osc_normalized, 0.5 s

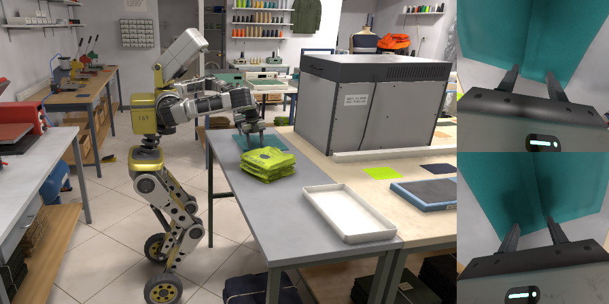R 472 -100 894, 18 -1 -98, 98 -3 18, 55. L 478 94 894, 18 0 -98, -98 4 -18, 55. Base. Camera -28 -1519 1457, 23 90 -38, 97 -24 2

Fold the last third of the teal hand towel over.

[0.221, -0.011, -0.019, 0.001, -0.005, 0.000, 0.05, 0.222, -0.010, -0.025, -0.002, -0.004, 0.005, 0.05, 0.000, 0.000, 0.000]
